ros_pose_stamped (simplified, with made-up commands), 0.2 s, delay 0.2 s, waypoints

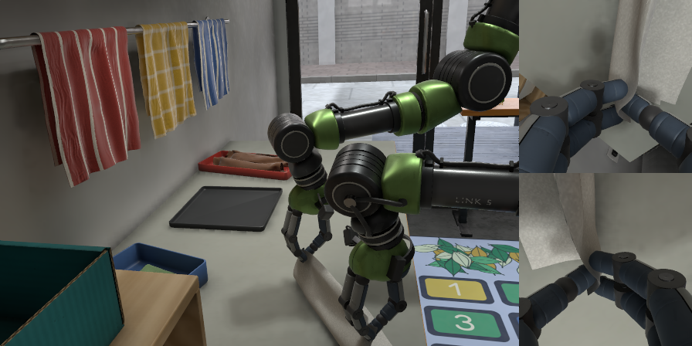R 532 -43 72, 22 14 -96, 81 52 27, 0, tips 0 -16 143, 12 -4 144, -12 -4 144. L 409 166 72, 23 14 -96, -82 -51 -27, 0, tips 0 20 143, 12 8 143, -12 9 142. Base. Camera 397 729 515, 24 -91 -33, -97 -24 -6
right_pose: {position: {x: 0.5324, y: -0.0427, z: 0.0719}, orientation: {x: 0.477, y: 0.869, z: 0.117, w: 0.065}}
right_gripper: {position: 0.0000}
right_thumb: {thumb_x: 0.0000, thumb_y: -0.0160, thumb_z: 0.1434}
right_index: {index_x: 0.0115, index_y: -0.0038, index_z: 0.1442}
right_middle: {middle_x: -0.0115, middle_y: -0.0041, middle_z: 0.1443}
left_pose: {position: {x: 0.4086, y: 0.1658, z: 0.0718}, orientation: {x: -0.867, y: 0.479, z: -0.065, w: 0.118}}
left_gripper: {position: 0.0000}
left_thumb: {thumb_x: 0.0000, thumb_y: 0.0204, thumb_z: 0.1428}
left_index: {index_x: 0.0115, index_y: 0.0080, index_z: 0.1426}
left_middle: {middle_x: -0.0115, middle_y: 0.0090, middle_z: 0.1423}
base: {forward: 0.0000, left: 0.0000, turn_left: 0.000}

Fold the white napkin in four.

right_pose: {position: {x: 0.5559, y: -0.0277, z: 0.0457}, orientation: {x: 0.478, y: 0.870, z: 0.102, w: 0.057}}
right_thumb: {thumb_x: 0.0000, thumb_y: -0.0005, thumb_z: 0.1371}
right_index: {index_x: 0.0115, index_y: -0.0144, index_z: 0.1385}
right_middle: {middle_x: -0.0115, middle_y: -0.0147, middle_z: 0.1384}
left_pose: {position: {x: 0.4315, y: 0.1808, z: 0.0445}, orientation: {x: -0.869, y: 0.480, z: -0.056, w: 0.101}}
left_thumb: {thumb_x: 0.0000, thumb_y: 0.0088, thumb_z: 0.1390}
left_index: {index_x: 0.0115, index_y: 0.0148, index_z: 0.1384}
left_middle: {middle_x: -0.0115, middle_y: 0.0157, middle_z: 0.1385}
base: {forward: 0.0004, left: -0.0001, turn_left: 0.000}
